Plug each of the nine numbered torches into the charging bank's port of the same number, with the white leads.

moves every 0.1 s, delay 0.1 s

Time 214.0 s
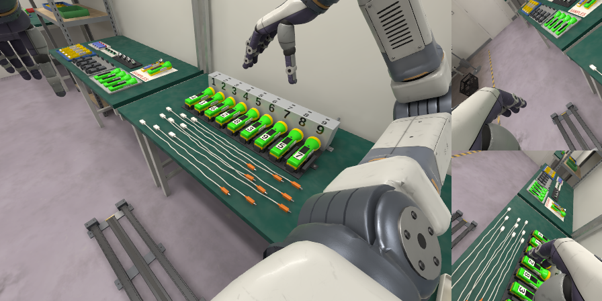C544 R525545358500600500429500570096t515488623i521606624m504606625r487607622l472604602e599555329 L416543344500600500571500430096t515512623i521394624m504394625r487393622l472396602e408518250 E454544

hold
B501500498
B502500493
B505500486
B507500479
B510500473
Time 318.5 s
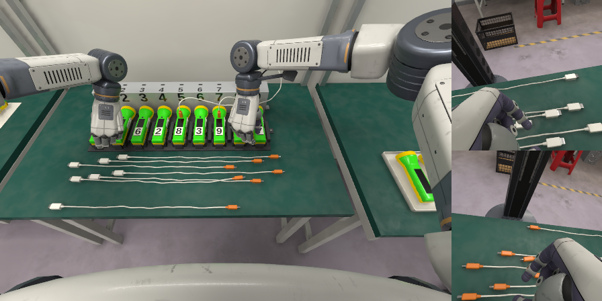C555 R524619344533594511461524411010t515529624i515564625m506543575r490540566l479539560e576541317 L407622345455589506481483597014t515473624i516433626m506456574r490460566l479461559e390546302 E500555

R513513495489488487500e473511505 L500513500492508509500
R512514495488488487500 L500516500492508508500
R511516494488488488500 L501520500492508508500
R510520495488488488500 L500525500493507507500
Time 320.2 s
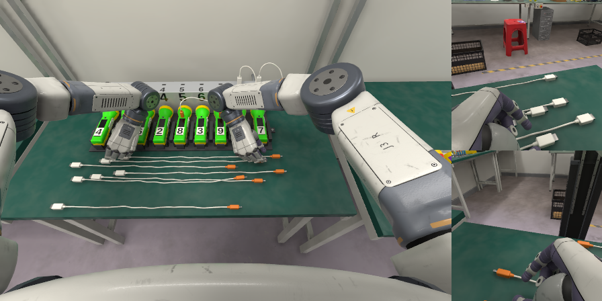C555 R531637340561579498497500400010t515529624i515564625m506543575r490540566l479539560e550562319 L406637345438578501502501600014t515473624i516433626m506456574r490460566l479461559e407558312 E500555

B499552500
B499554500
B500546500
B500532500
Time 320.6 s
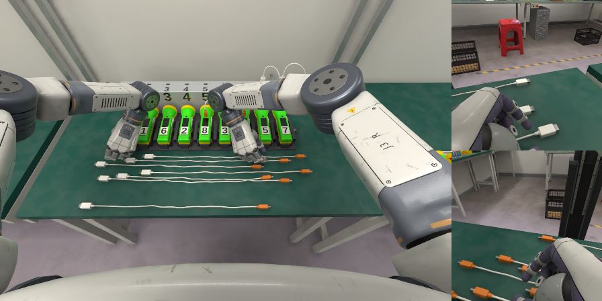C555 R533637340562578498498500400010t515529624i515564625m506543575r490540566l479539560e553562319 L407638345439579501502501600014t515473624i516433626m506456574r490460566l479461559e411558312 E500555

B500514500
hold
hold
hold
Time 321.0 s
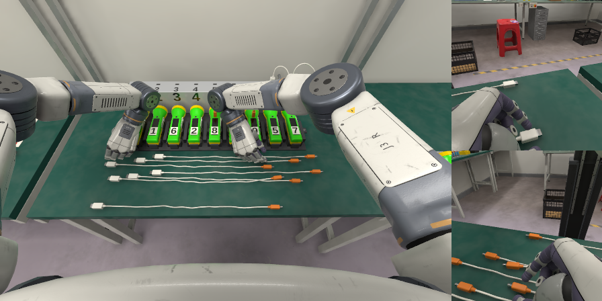C555 R532637340562578498498500400010t515529624i515564625m506543575r490540566l479539560e550562319 L407638345438579501502501600014t515473624i516433626m506456574r490460566l479461559e407558312 E500555

Ri501500500
hold
hold
Ri499500500
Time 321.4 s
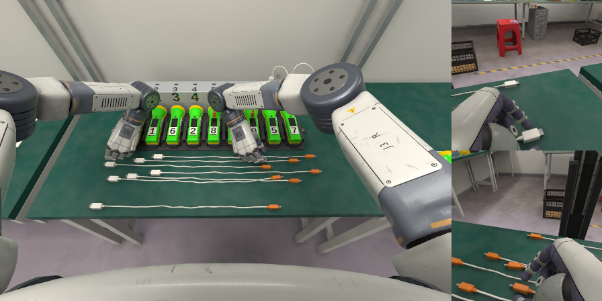C555 R533637340562578498498500400010t515529624i516564625m506543575r490540566l479539560e550562319 L407638345438579501502501600014t515473624i516433626m506456574r490460566l479461559e408558312 E500555

hold
hold
hold
R501504497 L498504497
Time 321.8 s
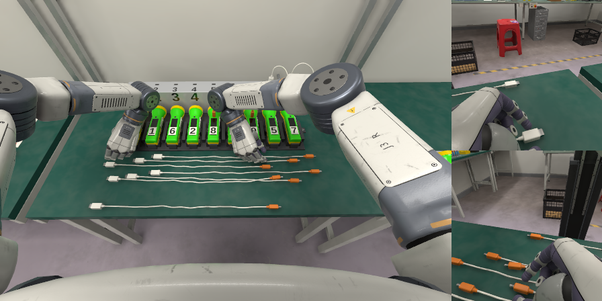C555 R532637340562579498498500400010t515529624i515565625m506543575r490540566l479539560e550562319 L407638345438579501502501600014t515473624i516433626m506456574r490460566l479461559e407558312 E500555

R503509494 L496508493
R506518489500500501500 L493516487
R506523487t500505500i500495500 L492521485t500495500i500505500
R504522490 L494521488
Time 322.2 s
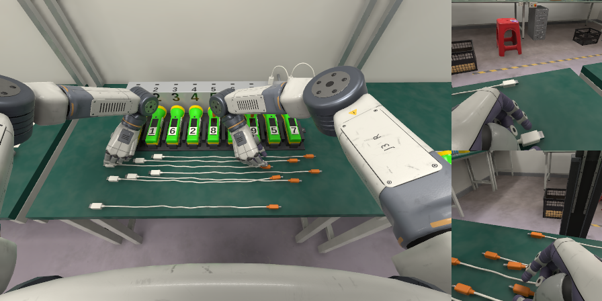C555 R534642338561579499498500400010t515529624i515565626m506543575r490540566l479539560e551563319 L405642341438579501502501600014t515473624i516433626m506456574r490460566l479461559e405559311 E500555

R502516496i501494500 L497517495t500495500i500505500
R500509500t500504500i501494500 Lt500496500i500506500
R500504500t500504500i501495500 L500504501t500496500i500506500
Rt500501499i500497499 Lt499499500i500504499
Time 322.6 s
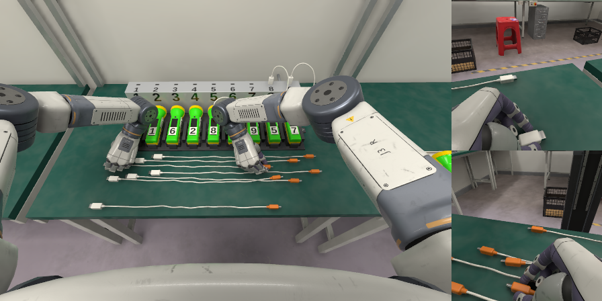C555 R534647336561579498498500400002t516534625i516559626m506543575r490540566l479539560e552567318 L404647339438579501502501600006t516468625i516438626m506456574r490460566l479461559e405563310 E500555

Rt500506498i501493497m500500498r500500499l500500499 Lt499494498i501508497m500501498r500500498l500500499
Rt500511496i501489496m501500497r500500497l501500497 Lt500489496i502512495m500500497r500500497l500500497
Rt500510497i501492497 Lt500488496
Rt500510497i501492497m500500497r500500497 L500501500t499487496i502513496m500500497r500500497
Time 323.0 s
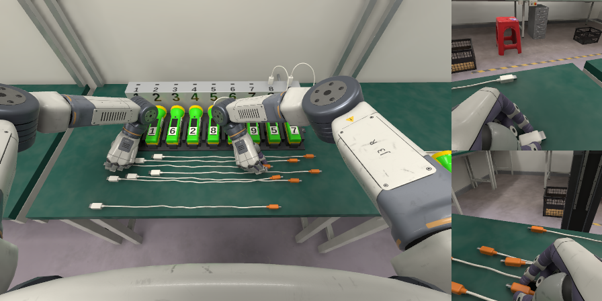C555 R534647336561579499498500400001t516534624i516557625m506543573r490540564l479539558e552567318 L404647340438579501502500600004t516467624i516440625m506456572r490460564l479461558e405563310 E500555

R500498500500501501500t501515495i503487495m500500497r500500497l501500498 L500498500501500499500t500483494i503517494m500500497r500500497l501499498
R500494500501501501500i502487495m500500497l500500498 L500493500502499498500t500482494m500500497l501499498
R501486501502502502500t500509497i501492497m500500497r500500497l500500498e510484503 L501482500503497497500t500484495i502515495m500500497r500500497l501499498
R501477500504504504500t500507498i500494498m500500497r500500497l500500498e517476505 L502469501504495495500t500490498i501510497m500500497l500500498
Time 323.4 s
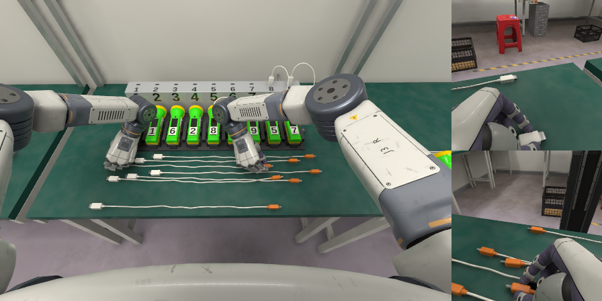C555 R534646336560580499497501400000t515535624i516557625m506544569r490540561l479539555e553566318 L404646339439580502502499600004t515467624i516441625m506456569r490460561l479460555e404562309 E500555

R504468501505506506500m500500497l500501498e527467504 L508459503507493493500t501492498i501508497m500500497r500499497l500500498
R508461502507508508500t501507498i501493498m500500497r500501497l500501498 L517454506509491491500m500500497l500500498
R513460504509509509500t501508498i501492497m500500497l500501498 L527453510510489489500m500500497r500499498l500499498
R518464505510510510500t501507498 L534456513510489488500t501490497i501509497e494475495
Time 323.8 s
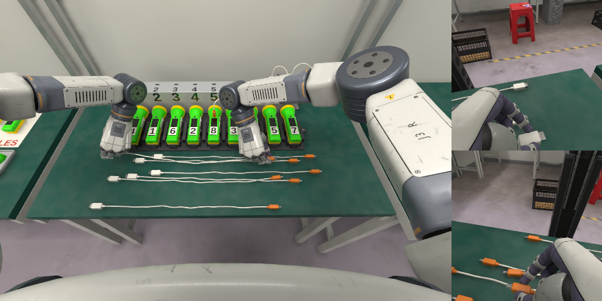C555 R536633337553585501488508401001t515535624i516557625m506544566r490541558l479540553e563555320 L409630341448585504491489599005t515467624i516440625m506456565r490459558l479460553e397553306 E500555

R521469506510510510500i501493497m500501498r499501499l500501499 L537458515511489489500t502489497i502511497m500499498r499499499e498478498
R522471507510511510500i501493498l500501499 L539459515511489489500t501491497i501509497r499499499l500499499e500480499
R522472507510511510500 L538461514511489489500t501492498i501509498e500482498
R522471507510510510500r500502499 L538460515511489488500r500499499
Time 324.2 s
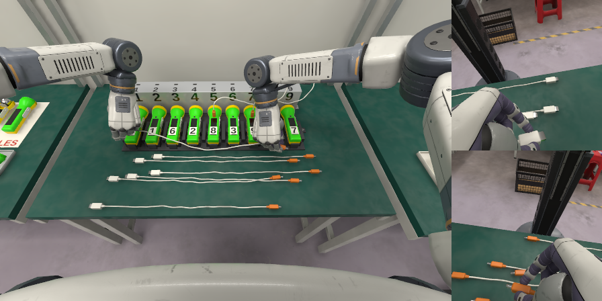C555 R543621339542590506473519406002t515535624i516557625m507545563r490542557l478542551e581543316 L423614347460591510474478594005t515467624i516440625m506455563r490458557l478459551e394544305 E500555

R522472507510510510500 L539461515511489488500t501490497i502510497
R522472507509510510500e540483477 L540462516511489488500t501492498i501509497
R522474508510511510500e538484475 L542465516511488488500t501491498
R523476508510510510500 L544468517511488488500
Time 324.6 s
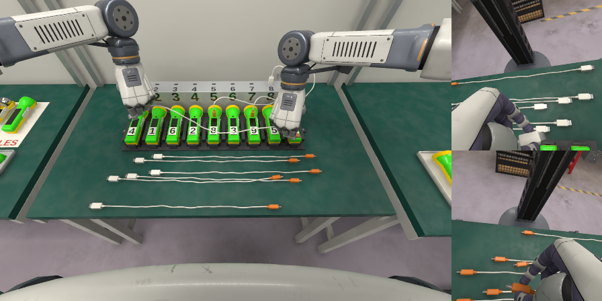C555 R552610342531594514457527414002t515535624i516557625m507545563r490543556l478542551e598536308 L439599353473594519456470585005t515467624i516440626m506455563r490457556l478458551e395538304 E500555

R524480508510510510500 L546473517511489488500t501490497
R525482510510510510500 L549477518511489488500t501491497e512491506
R526486512510510510500 L551483519511489489500t501490497
R526489512510510510500 L552487519511489489500
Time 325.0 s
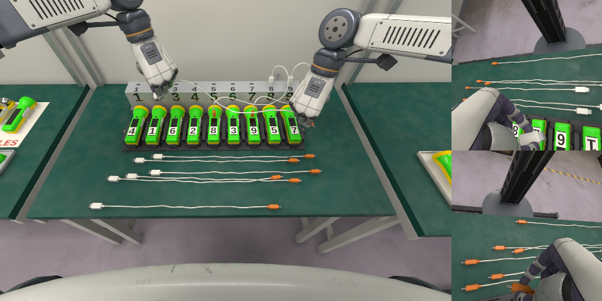C555 R561602346521595524442532425002t515535624i516557625m507545563r490543556l478542551e612533298 L458589360484594530439467572005t515467624i515440626m506455563r490457556l478458551e399534306 E500555

R527493514510510510500 L552492519511489489500t502489497i502511496
R528496515511510510500 L552497519511489489500t501487496i502513495e517502510
R529499516511510510500 L553501520511490489500t502485496i503515495e520502511
R530502517511510510500 L554503520511490489500t502483494i503516494e522502511
